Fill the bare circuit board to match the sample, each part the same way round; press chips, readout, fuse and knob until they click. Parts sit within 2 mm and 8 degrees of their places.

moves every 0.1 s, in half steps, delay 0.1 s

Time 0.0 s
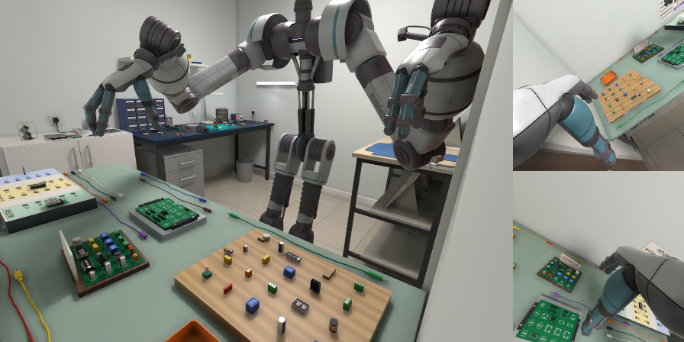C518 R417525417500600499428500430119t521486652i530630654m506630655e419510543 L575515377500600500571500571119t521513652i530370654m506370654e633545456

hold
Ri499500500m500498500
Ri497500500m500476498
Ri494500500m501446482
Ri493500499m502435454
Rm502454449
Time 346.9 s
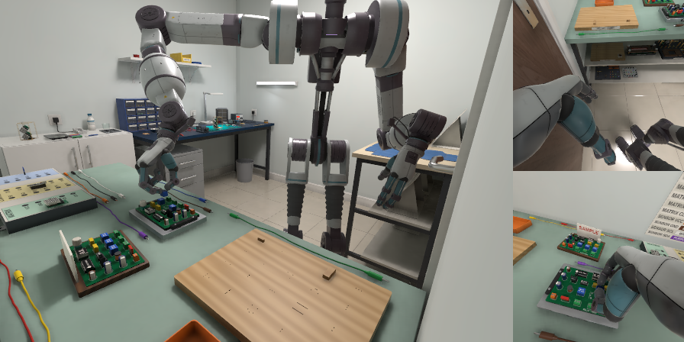C518 R430576430528594479428506431001t524542633i527572635m509555579e399445534 L612583459478588543533465588119t521514652i530370654m506370654e667553563

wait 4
R500498500
hold
hold
hold
R504510495
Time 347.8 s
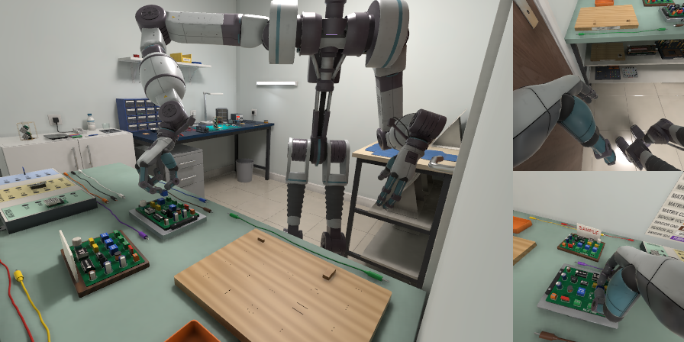C518 R430576430528594479428506431001t524542633i527572635m509555579e399444534 L612583459478588543533465588119t521514652i530370654m506370654e667553563

R510520491501498498500
R510528491
R507524494
R503522497
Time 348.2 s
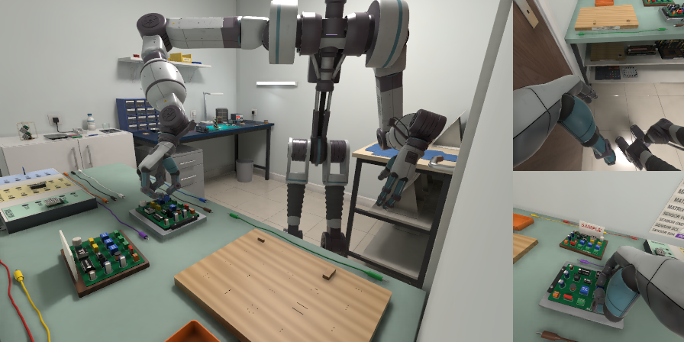C518 R432580428529594480428507431001t524542633i527572635m509555579e399453537 L612583459478588543533465588119t521514652i530370654m506370654e667553563

R503518499
R501512498
R500508500
hold
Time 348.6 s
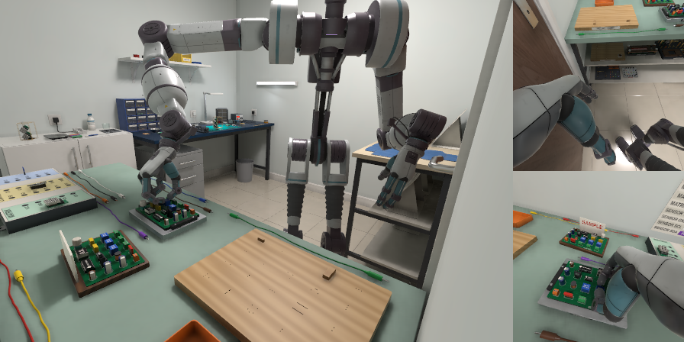C518 R432583428529594480428507431001t524542633i527572635m509555579e399457538 L612583459478588543533465588119t521514652i530370654m506370654e667553563

R500504500
R500504500
hold
hold
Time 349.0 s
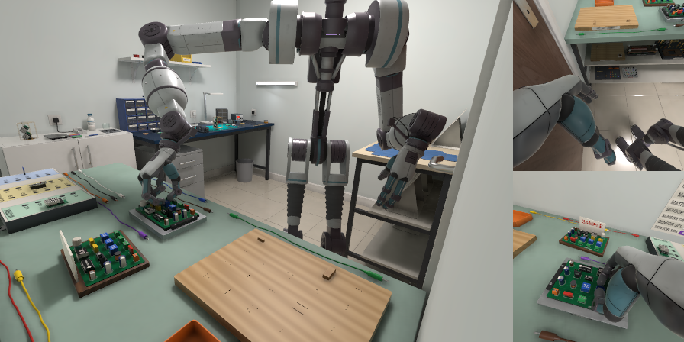C518 R432584428529594480428507431001t524542633i527572635m509555579e399458538 L612583459478588543533465588119t521514652i530370654m506370654e667553563

hold
Rt501506498i501495498
R500502500t500501500i500499500
Rt500499500i500501500
hold
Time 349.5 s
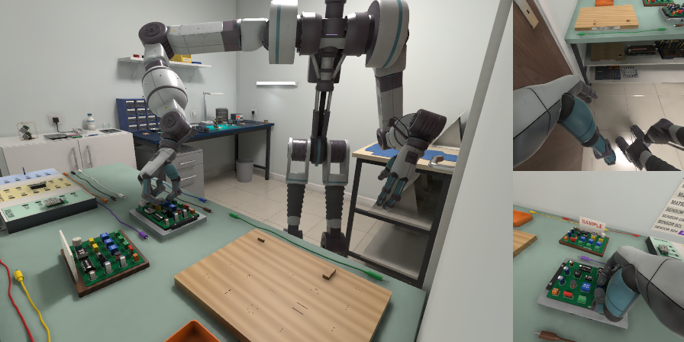C518 R432584428529594480428507431001t524542633i527572636m509555579e399458538 L612583459478588543533465588119t521514652i530370654m506370654e667553563

Rt500498500i500502500
Rt500498500i499504500m500499505
Rt500499500m500500507
Rm500500507
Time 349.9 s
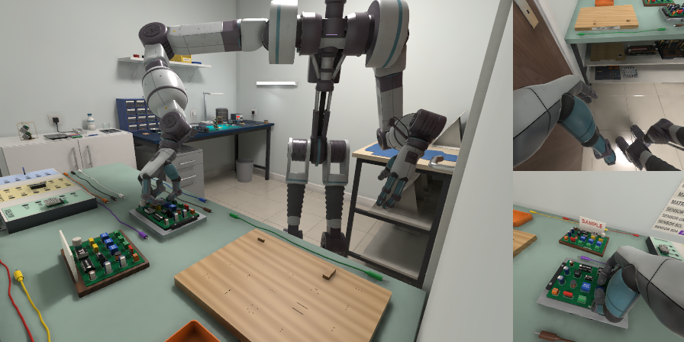C518 R432584428529594480428507431005t524540633i527575636m509554582e399458538 L612583459478588543533465588119t521514652i530370654m506370654e667553563

R500498500m499500507
R500494500t500501500m499500506
R500490500m500500505
R500488500t500499500i500501500
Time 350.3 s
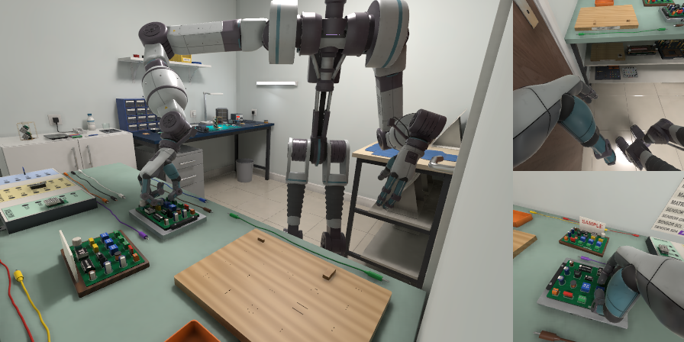C518 R432583428529594480428507431005t524540633i526576636m508554591e399457538 L612583459478588543533465588119t521514652i530370654m506370654e667553563

R500474500500498500500t500495500i499505500
R497458501498494499500t500491500i499508500
R479440505498484499500t500490502i499509500
R460436510500472500500t500493500
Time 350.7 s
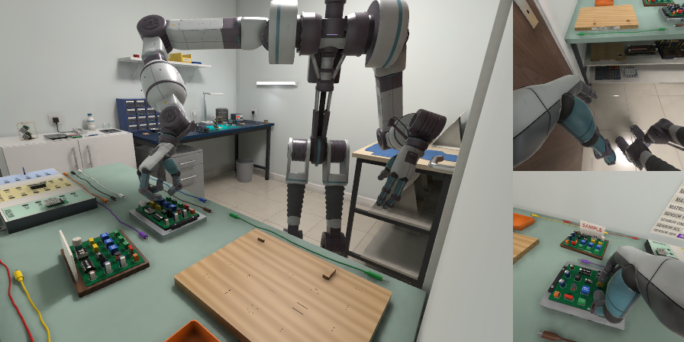C518 R432577428529593480430507429015t524534633i526583636m509555593e399444534 L612583459478588543533465588119t521514652i530370654m506370654e667553563

R438450515500466500500
R429476522500466500500
R433494523501472498500
R447500520501480498500
